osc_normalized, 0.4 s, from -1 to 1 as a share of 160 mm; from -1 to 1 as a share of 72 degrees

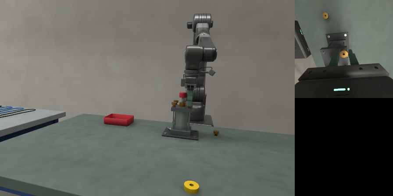R 454 -9 165, 0 0 -100, 100 1 0, 30. Base. Camera 1301 32 300, -95 -28 -14, -28 96 3

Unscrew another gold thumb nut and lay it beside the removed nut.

[0.002, 0.000, -0.004, 0.000, -0.001, -0.714, 0.45, 0.000, 0.000, 0.000]
